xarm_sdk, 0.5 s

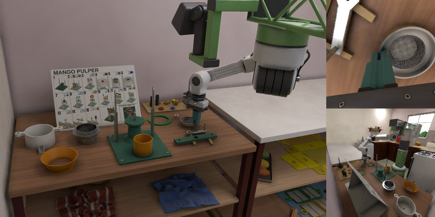R 870 -51 36, 0 0 -100, 87 50 0, 3. Base. Camera -360 632 703, 85 -35 -40, -36 -93 4
arm.set_servo_cartesian([870.1, -51.3, 36.0, -179.9, 0.2, 120.0])
arm.set_gripper_position(31)
base.move(0.0, 0.0, 0.0)

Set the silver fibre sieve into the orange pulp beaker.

arm.set_servo_cartesian([849.4, -23.7, 88.0, -180.0, 0.2, 120.0])
arm.set_gripper_position(0)
